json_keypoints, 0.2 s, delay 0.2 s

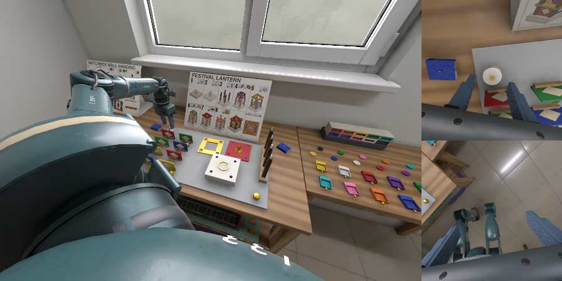R 361 -208 382, 0 0 -100, 0 -100 0, 110. L 345 691 64, 1 -1 -100, 19 -98 1, 52. Base. Head 48 42. Camera 85 63 527, 49 56 -67, 75 -66 0
{"right": {"points": [360.9, -208.0, 502.1, 360.9, -142.9, 382.1, 360.9, -272.9, 382.1]}, "left": {"points": [344.0, 692.7, 184.1, 351.7, 656.1, 64.5, 338.2, 726.6, 63.6]}, "base": [0.0, 0.0, 0.000], "head": [0.845, 0.732]}

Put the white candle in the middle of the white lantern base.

{"right": {"points": [360.9, -208.1, 502.3, 360.9, -143.0, 382.3, 360.9, -273.0, 382.3]}, "left": {"points": [345.2, 691.6, 182.0, 351.9, 655.6, 62.2, 338.6, 726.1, 61.8]}}
